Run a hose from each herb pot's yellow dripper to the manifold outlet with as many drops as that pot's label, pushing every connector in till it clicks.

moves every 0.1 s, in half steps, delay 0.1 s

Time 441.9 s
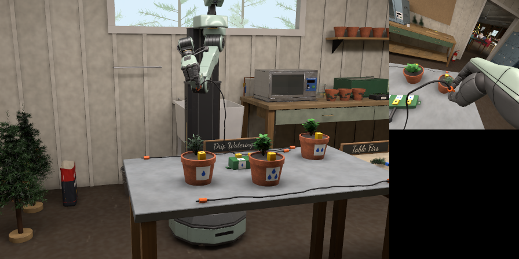C512 R507542680529594482482487402002t518540649i521570650m508554575r487552567e509549782

R574574479498508474500t504518494i503484494
R570578479496508474500t504521493i503480493
R568580479496506474500t504524491i503477490
R566582481498506474500t505528489i504473488
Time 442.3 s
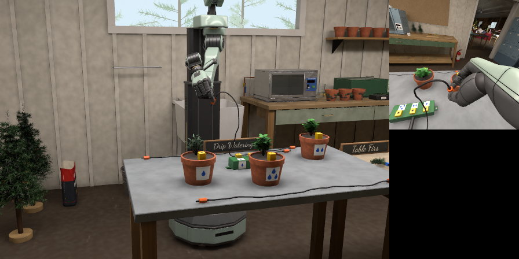C512 R524558675546586479475490404002t518541648i522570650m508554575r487552567e517558788

R564584481498506476500t505531487i505470486
R562586481498508476500t506534485i506468484
R561586483498508474500
R559588482498508474500i506468485
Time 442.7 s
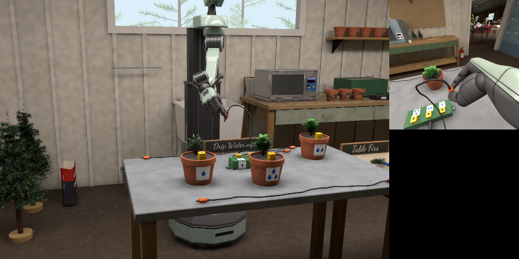C512 R539576670561576476469494405001t518541648i521570650m508554575r487552567e523564794

R559590482498508476500
R557590482498506476500
R553588484496506478500
R543578485497506482500
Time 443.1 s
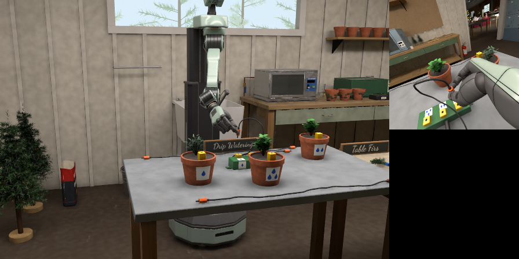C512 R552595666573563472464500407001t518541648i522570650m508554575r487552567e527567797

R535564489499506486500
R521540492499504492500
R512522497
R504506498
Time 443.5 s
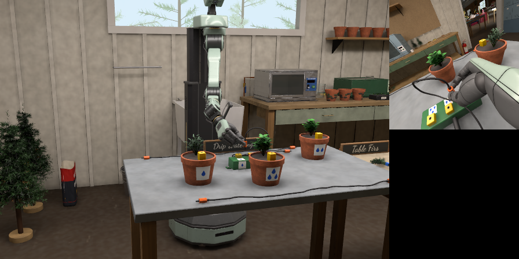C512 R559607664577556469462503408001t518541648i522570650m508554575r487552567e530567796

R502502500t506527489i504473488
Rt505519493i503480492m500501499r500501499
Rt504514496i501485495m500500499
hold
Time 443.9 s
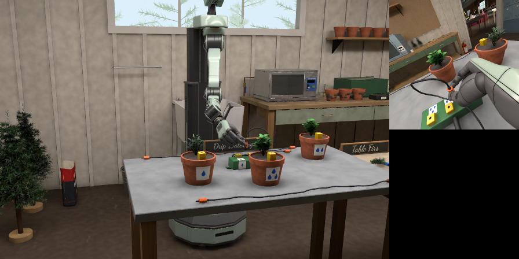C512 R560608664577556469461502408002t518541648i523570650m508555575r487552567e530566796

Rm500500501
hold
hold
R506502504
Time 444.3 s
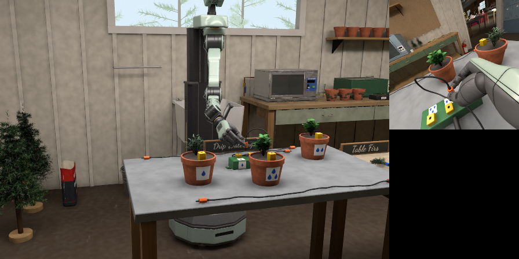C512 R560608664577556469461502408003t519540649i521570650m508555575r487553566e530566796

R513504509t503517495r500499501
R523506518502500502500
R528508522504500502500
R527510520
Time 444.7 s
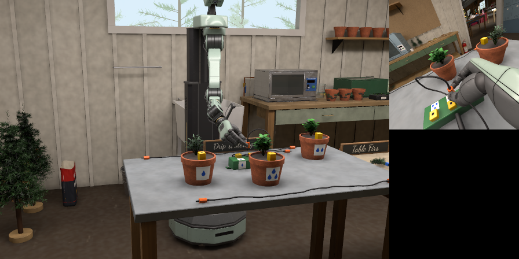C512 R563609667576557470461503408003t519540649i521570650m508555575r487552567e531568798

R517510513t503516495
R510512505
R506512496
R505510492
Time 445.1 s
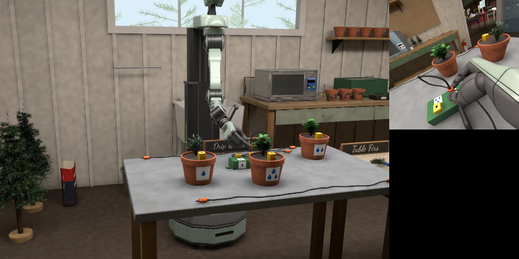C512 R567611669576557470461504408003t519540649i521570650m508555575r487552567e533570801

R504510494
R502510498
R500512502502500502500
R500514502t502518494i503483494
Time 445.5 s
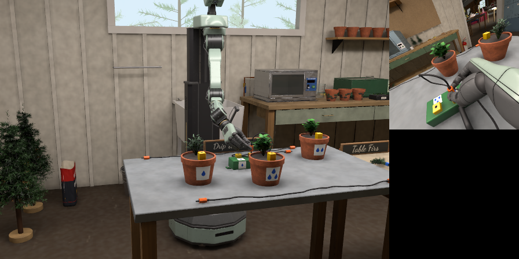C512 R567613668576557470461504408003t519540649i521570650m508555575r487552567e533569799

R502516500t502521493i504480492m500499500
R502516500t501524491i504476490
R502514502t501528489i504473488
Rt501531487i505471486
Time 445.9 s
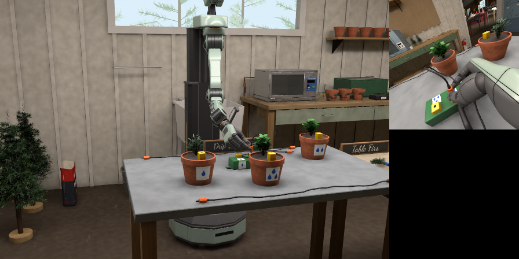C512 R567614668576558470461503408002t521540649i521570650m508554575r487552567e533569798

Rt501534485i506468484
R502510500500500500500
Rt503540480i507461478
R504512502t504542479i508459477
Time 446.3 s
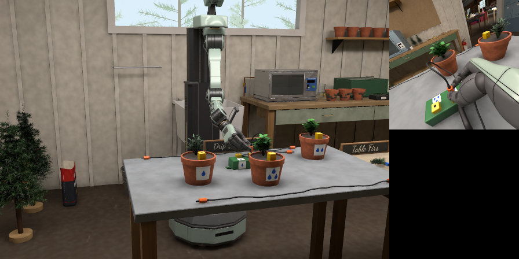C512 R567614668576557470461503408001t520541648i522570650m508554575r487552567e533569798

R504524504
R504542504t503542479
R504544504i508458476
Rt504542479i508459477
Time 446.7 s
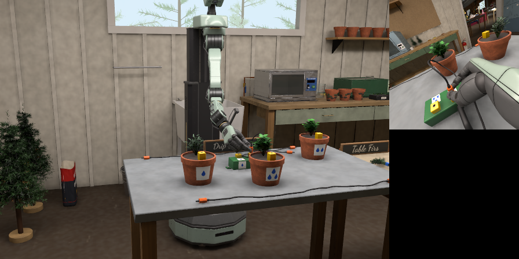C512 R567616668577556469461502408001t522541648i522570650m508554575r487552567e533568798

R506530504
R506516502
R506510502
R506510502
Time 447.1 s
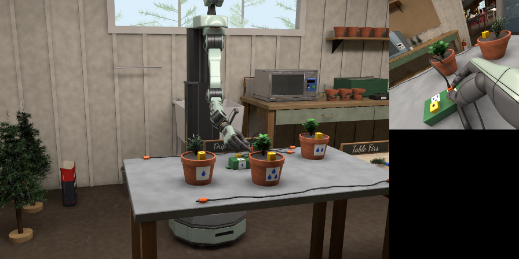C512 R567616668576557469461503408001t522541648i522570650m508554575r487552567e533569798

hold
hold
R506506504
R508506505
